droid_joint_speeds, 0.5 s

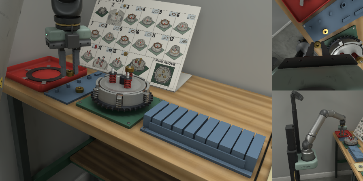R joints -25 32 11 85 -7 63 -26, 518 310 86, 0 0 -100, 90 -44 0, 24. Torso joints 442. Camera 23 -224 372, 77 48 -43, 55 -83 7

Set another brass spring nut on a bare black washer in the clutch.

[0.55, -0.07, 0.45, -0.04, -0.21, 0.18, -2.25, 1.00, 0.000]
